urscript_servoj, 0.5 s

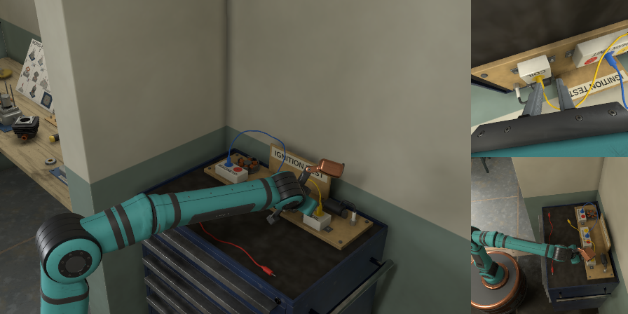R joints 18 5 92 32 44 -34, 841 -168 92, 73 15 -67, -6 99 15, 26. Camera -224 -867 991, 63 59 -50, 69 -73 1
servoj([0.3151, 0.0876, 1.6087, 0.5661, 0.7597, -0.5895])
rq_move(196)

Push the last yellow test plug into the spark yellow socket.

servoj([0.2061, 0.1405, 1.4414, 0.2650, 1.1282, -0.0024])
